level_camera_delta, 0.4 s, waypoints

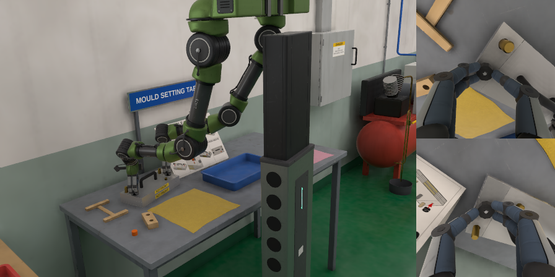R -246 761 1904, -1 100 -1, -4 -1 -100, 22, tips 0 -20 144, 12 18 146, -12 19 146. L -379 763 1688, 0 100 -2, 4 2 100, 19, tips 0 19 144, 12 -17 146, -12 -17 146. Base. Camera 833, -2 30 95, 100 5 0

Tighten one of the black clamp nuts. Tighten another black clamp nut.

R503504498498625503486t500508498i500496500m500495499 L501502499501626499485t500472485i500523490m500521491 B500501500
